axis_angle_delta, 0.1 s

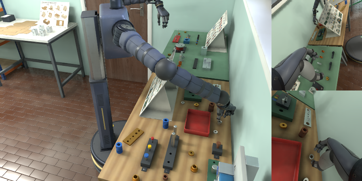R 554 -475 850, 0 0 -100, 79 62 0, 34, tips 15 22 124, 24 71 125, 6 71 125, -10 40 66, -22 39 59. L 418 400 1093, 0 0 -100, -33 94 0, 57, tips 15 -11 124, 24 -82 125, 6 -83 126, -10 -40 66, -21 -40 59. Base. Camera -5 -1329 1672, 9 82 -56, 99 -13 -4

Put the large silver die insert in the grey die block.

right position: -0.1 0.0 -0.9; gripper: 3.4; thumb: 0.0 0.0 0.0; index: 0.0 0.0 0.0; middle: 0.0 0.0 0.0; ring: 0.0 0.0 0.0; little: 0.0 0.1 0.0
left position: 0.0 0.0 0.0; gripper: 5.6; thumb: 0.0 0.0 0.0; index: 0.0 0.0 0.0; middle: 0.0 0.0 0.0; ring: 0.0 0.0 0.0; little: 0.0 0.0 0.0
base: 0.0 0.0 0.0
